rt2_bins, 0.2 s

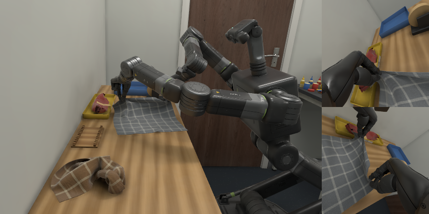R 476 -103 884, 8 -7 -99, 75 -65 11, 0, tips 16 39 125, 27 52 126, 6 50 126, -10 43 56, -22 42 51. L 686 -119 883, 8 -19 -98, -40 89 -21, 0, tips 13 -38 125, 24 -46 124, 5 -50 126, -10 -42 56, -22 -42 51. Base. Camera 628 1052 1231, -10 -94 -32, -99 9 6

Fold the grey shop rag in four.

0 128 127 128 128 128 128 255 128 128 128 128 128 128 128 128 128 128 128 128 128 128 128 128 127 128 128 128 128 255 128 128 128 128 128 128 128 128 128 128 128 128 128 128 128 128 128 128
